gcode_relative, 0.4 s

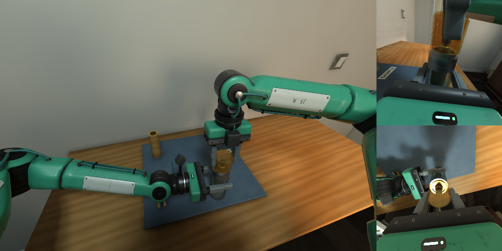R 414 -166 190, -13 0 -99, 0 -100 0, 53. L 415 -183 102, -1 -100 -2, -100 1 0, 57. Camera 141 -16 532, 79 -14 -60, -17 -99 0

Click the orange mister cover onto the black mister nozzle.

T1 G91 G1 X-0.5 Y0.1 Z-3.3 A0.0 B0.0 C0.0 S43.0
T2 G91 G1 X0.0 Y0.0 Z0.0 A0.0 B0.0 C0.0 S48.6
